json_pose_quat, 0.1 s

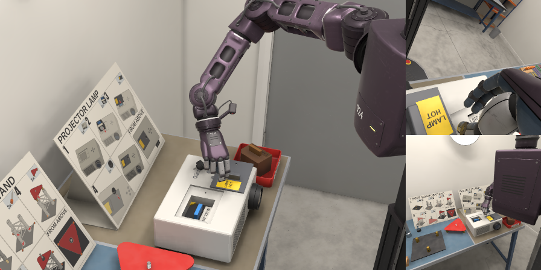R 340 -285 960, -3 2 -100, -10 99 2, 19, tips 13 24 104, 20 55 106, 5 55 105, -9 34 55, -18 33 50. Base. Camera 641 911 1926, -17 -81 -57, -98 19 2
{"arm": {"position": [0.340, -0.285, 0.960], "rotation": [0.016, 0.049, -0.999, -0.011], "gripper": 0.019, "thumb": [0.013, 0.024, 0.104], "index": [0.020, 0.055, 0.106], "middle": [0.005, 0.055, 0.105], "ring": [-0.009, 0.034, 0.055], "little": [-0.018, 0.033, 0.050]}, "base": [0.000, 0.000, 0.000]}

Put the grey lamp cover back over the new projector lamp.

{"arm": {"position": [0.319, -0.303, 0.959], "rotation": [0.007, -0.104, -0.995, -0.003], "thumb": [0.013, 0.023, 0.105], "index": [0.020, 0.056, 0.106], "middle": [0.005, 0.056, 0.106], "little": [-0.018, 0.033, 0.049]}}
